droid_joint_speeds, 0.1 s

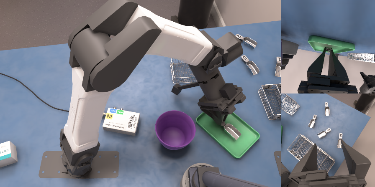R joints -40 -5 124 58 53 89, 340 -353 937, 41 44 -80, 78 -63 6, 75. L joints 59 20 110 36 45 -71, 176 -69 840, -52 -51 -69, 70 -72 1, 15. Camera -142 140 1477, 54 1 -84, 0 -100 -1

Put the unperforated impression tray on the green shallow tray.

[0.00, 0.00, 0.00, 0.00, 0.00, 0.00, 0.00, 0.00, 0.00, 0.00, -0.02, 0.01, 0.00, 0.60]
